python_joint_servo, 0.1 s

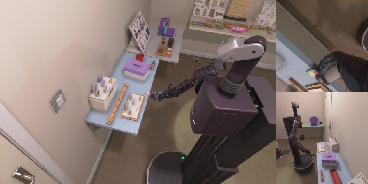R joints -34 50 -15 74 -112 -19 -9, 280 -474 0, 99 -17 0, 0 0 -100, 16, tips 12 25 104, 20 53 105, 5 54 105, -8 34 56, -18 33 50. Torso joints 778. Base. Camera 357 442 1019, 3 -67 -74, -100 -9 4
arm.servo_j([-0.593, 0.875, -0.267, 1.292, -1.948, -0.330, -0.163])
arm.gripper.move(0.016)
arm.move_thumb(0.012, 0.025, 0.104)
arm.move_index(0.020, 0.053, 0.105)
arm.move_middle(0.005, 0.054, 0.105)
arm.move_ring(-0.008, 0.034, 0.056)
arm.move_little(-0.018, 0.033, 0.050)
torso.move(0.778)
base.move(0.000, 0.000, 0.000)

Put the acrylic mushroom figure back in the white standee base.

arm.servo_j([-0.576, 0.876, -0.269, 1.286, -1.945, -0.317, -0.165])
arm.move_thumb(0.012, 0.025, 0.105)
